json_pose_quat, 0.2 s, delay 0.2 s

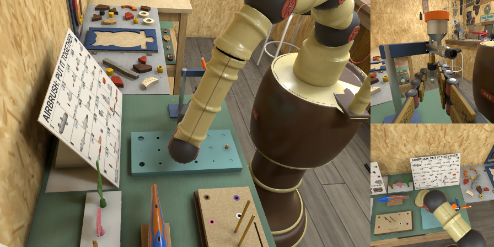R 442 65 120, -33 -94 0, -94 33 -1, 20. Base. Camera 636 855 713, -13 -72 -68, -99 9 10
{"arm": {"position": [0.442, 0.065, 0.120], "rotation": [0.575, 0.406, -0.580, 0.411], "gripper": 0.020}, "base": [0.000, 0.000, 0.000]}

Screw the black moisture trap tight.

{"arm": {"position": [0.434, 0.065, 0.122], "rotation": [0.435, 0.552, -0.440, 0.559], "gripper": 0.017}}
